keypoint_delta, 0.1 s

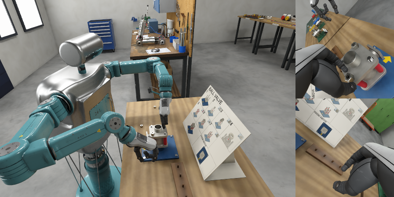R -31 552 479, 0 100 0, 100 0 -5, 16, tips 15 25 124, 15 69 125, 6 43 74. L 52 595 747, 0 100 1, 3 -1 100, 17, tips 16 -26 124, 15 -71 125, 6 -45 72. Base. Camera 740, -3 51 86, 100 5 0

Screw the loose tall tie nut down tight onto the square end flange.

R500500500495499501504499500t500500500i500499500m500500500 L499500500488500494512500507t500500500i500502500m500500501 B500500500
